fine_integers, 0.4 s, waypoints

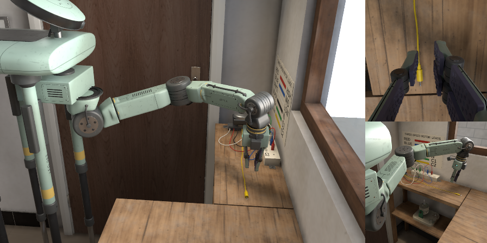R 837 -32 103, 0 20 -98, 100 4 0, 20. Base. Camera 777 -1150 769, -15 89 -42, 99 17 1
83694,-3214,10272,-20713,-21596,-2118,1989,0,0,0

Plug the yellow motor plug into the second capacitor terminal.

82558,-7286,5062,-21425,-23451,590,1990,8,5,1
